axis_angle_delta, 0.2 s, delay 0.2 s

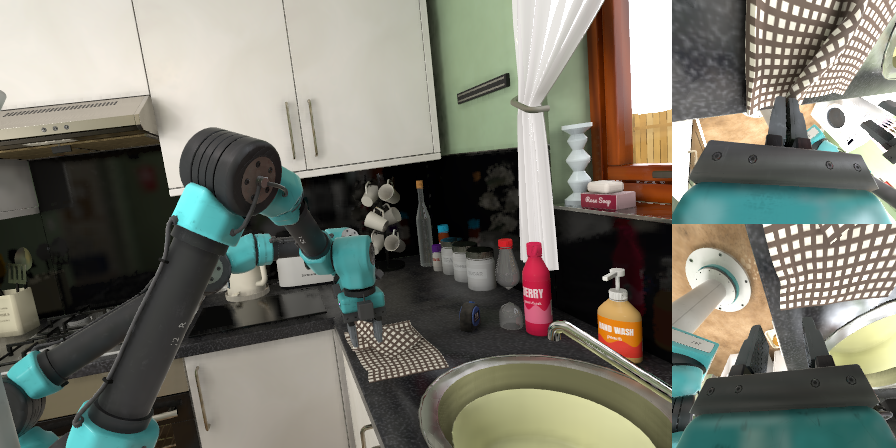R 552 -314 100, 0 0 -100, 71 -70 0, 44. L 721 -177 73, -26 -39 -88, -60 -65 46, 2. Camera -161 -808 488, 79 59 -14, 58 -80 -13

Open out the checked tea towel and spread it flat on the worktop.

right position: 0.8 1.4 -0.5; rotation: 0.10 -0.08 0.99 2.1
left position: 6.0 5.7 -0.4; rotation: 0.34 -0.93 0.15 12.2; gripper: 0.5
